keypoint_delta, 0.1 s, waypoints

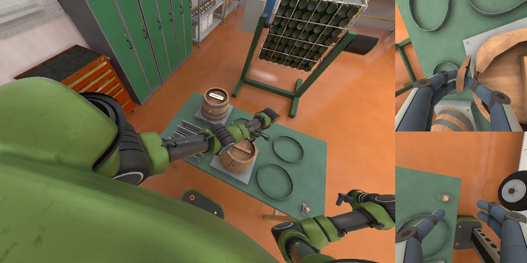R 692 739 -12, 11 94 -33, -26 -30 -92, 59, tips 0 -39 145, 12 37 146, -12 37 146. L 380 790 425, 26 94 22, -72 34 -61, 9, tips 0 13 145, 12 -13 146, -12 -12 146. Base. Camera 1003, 0 86 51, 100 0 0

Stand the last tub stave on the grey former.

R500500500500501505498498496t500500500i500500500m500500500 L496510497506498504494503494t500488495i500508497m500509497 B500500500
